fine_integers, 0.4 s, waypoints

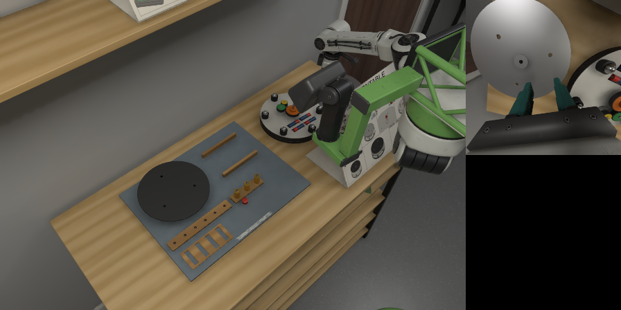R 921 -288 77, 1 0 -100, -63 77 0, 42. Base. Camera 53 664 1120, 55 -32 -77, -52 -85 -1
92068,-28841,7686,-10564,29519,33,4208,0,0,0

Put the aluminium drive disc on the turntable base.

91091,-34991,4668,-7082,30553,2,4384,-13,-26,-2
